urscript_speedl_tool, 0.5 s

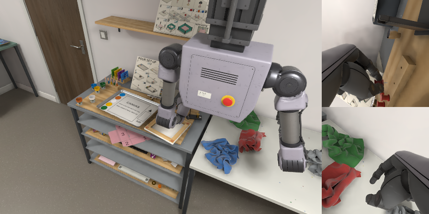R 706 766 882, -4 100 -7, 44 8 89, 11, tips 15 28 125, 22 65 126, 5 43 74, -11 40 66, -27 38 59. L 140 959 1244, -49 70 53, -52 26 -81, 0, tips 15 -35 125, 21 -55 126, 5 -44 67, -12 -41 60, -28 -39 54. Base. Camera 1019, 1 61 79, 100 -2 0

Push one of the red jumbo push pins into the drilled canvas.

speedl(in_tool([0.000, 0.000, 0.000, 0.00, 0.00, 0.00]), a=5) # right
rq_move(225) # right
set_thumb([0.000, 0.000, 0.000]) # right
set_index([0.000, 0.000, 0.000]) # right
set_middle([0.000, 0.000, 0.000]) # right
set_ring([0.000, 0.000, 0.000]) # right
set_little([0.000, 0.000, 0.000]) # right
speedl(in_tool([0.014, 0.004, 0.013, 0.00, 0.00, 0.00]), a=5) # left
rq_move(255) # left
set_thumb([0.000, 0.000, 0.000]) # left
set_index([0.000, 0.000, 0.000]) # left
set_middle([0.000, 0.000, 0.000]) # left
set_ring([0.000, 0.000, 0.000]) # left
set_little([0.000, 0.000, 0.000]) # left
set_base([0.000, 0.000, 0.000])
